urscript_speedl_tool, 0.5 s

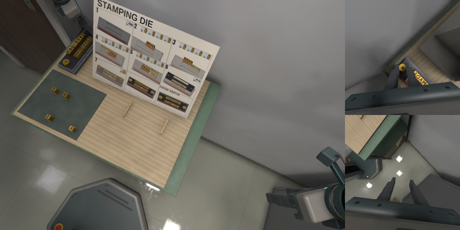R 344 511 -32, -1 100 1, 98 0 18, 50. L -280 659 616, 26 96 14, 50 -1 -87, 23. Base. Camera 717, 10 94 34, 99 -10 0

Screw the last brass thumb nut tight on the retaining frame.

speedl(in_tool([0.000, 0.000, 0.000, 0.00, 0.00, 0.00]), a=5) # right
rq_move(155) # right
speedl(in_tool([0.000, 0.001, 0.000, -0.01, 0.00, 0.01]), a=5) # left
rq_move(255) # left
set_base([0.000, 0.000, 0.000])
